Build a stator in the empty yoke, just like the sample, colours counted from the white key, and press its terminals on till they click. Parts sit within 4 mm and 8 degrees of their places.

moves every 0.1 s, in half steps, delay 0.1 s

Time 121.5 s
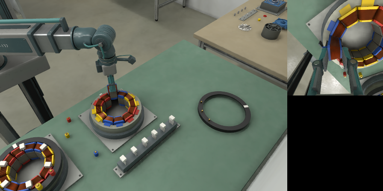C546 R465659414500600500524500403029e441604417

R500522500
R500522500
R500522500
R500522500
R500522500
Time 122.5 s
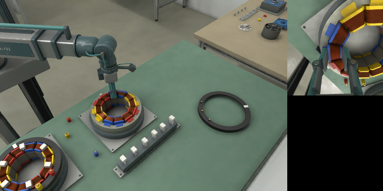C546 R465669414500600500523500403029e441612417

hold
R500500500500500500510
R500500500500500500508
hold
hold
hold
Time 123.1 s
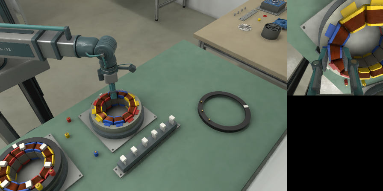C546 R465669414500600500524500403035e441612417

hold
R500496500
R500478500
R502458495500504500500
R515446472500514500500
R531448446500528500500
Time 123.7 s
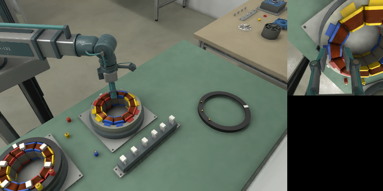C546 R465666414500600500523500403037e441610417

R548466422500540500500
R556486407500548500500
R559502400498552501500
R560510398498552501500
R560512398498554501500
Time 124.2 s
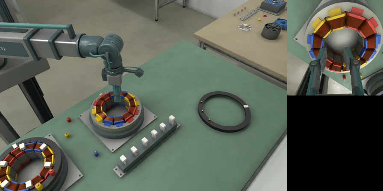C546 R475660397500600500494500400037e452605402

R560512398499554498500
R560512398499554498500
R560512398499554498500
R560512398500552500500
R560510398500552500500
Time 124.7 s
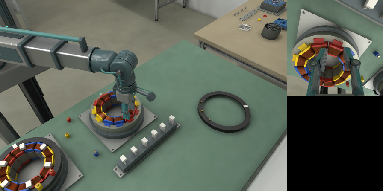C546 R486662379500600500462500408037e462607387

R559510400500552500500
R557510404498550501500
R547510420498542501500
R535508442498530501500
R519504466499518498500
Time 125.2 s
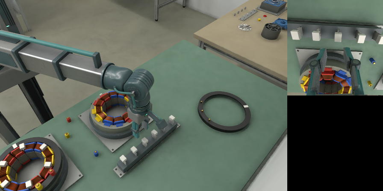C546 R497664360499600500433500426037e475608370

hold
R502500495
R502500499500500500500
hold
hold
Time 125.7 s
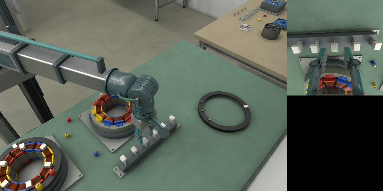C546 R500665355500600500427500432037e477609366

R501512502
R501524502500498500500
R501534502
R500532500
R500522500
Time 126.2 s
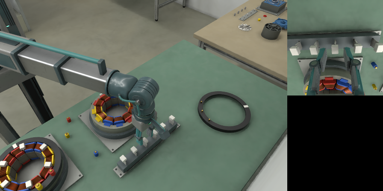C546 R500668356500600500427500431037e477611366

hold
hold
R500502500
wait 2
R500500500500500500463
hold
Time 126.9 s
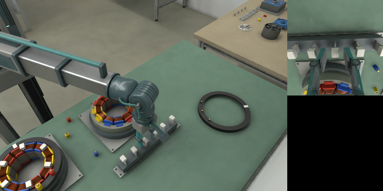C546 R500671356500600500428500431037e477614366

hold
hold
hold
hold
hold
